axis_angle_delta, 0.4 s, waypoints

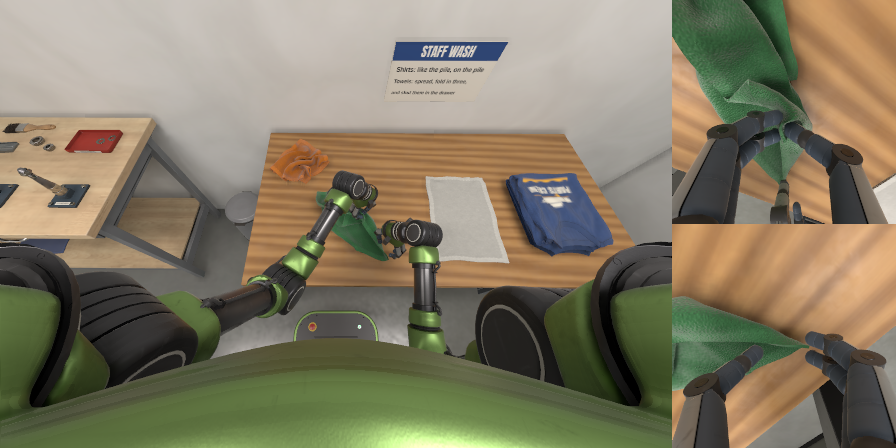R 397 -190 884, 0 0 -100, -73 -68 0, 46, tips 0 -32 146, 12 31 147, -12 31 146. L 529 -102 902, 0 0 -100, 44 -90 0, 0, tips 0 8 142, 12 -10 145, -12 -9 145. Base. Head 0 63. Camera 96 -1 1663, 45 0 -89, 0 -100 0

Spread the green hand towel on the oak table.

right position: -0.3 0.3 -0.6; rotation: -0.01 0.00 1.00 18.7; gripper: 4.6; thumb: 0.0 0.0 0.0; index: 0.0 0.0 0.0; middle: 0.0 0.1 0.0
left gripper: 0.1; thumb: 0.0 -1.6 -0.8; index: 0.0 1.5 -0.7; middle: 0.0 1.4 -0.6
base: 0.0 0.0 0.0
